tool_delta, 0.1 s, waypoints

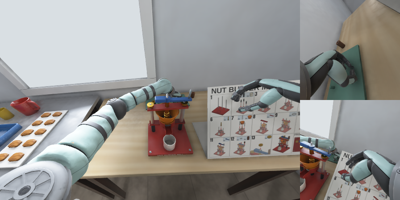R 245 215 222, -46 86 23, 15 -18 97, 26, tips 13 20 105, 20 59 105, 6 59 105. L 141 472 526, 0 100 0, -86 0 -51, 4, tips 15 -27 91, 15 -50 92, 5 -36 58. Base. Head 28 29. Camera 1323, -6 63 78, 100 9 0

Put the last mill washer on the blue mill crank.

R500500500500500500499t500500500m500499500 L499500495500500501497t500496499i500504498m500500498 B500500500 E495501
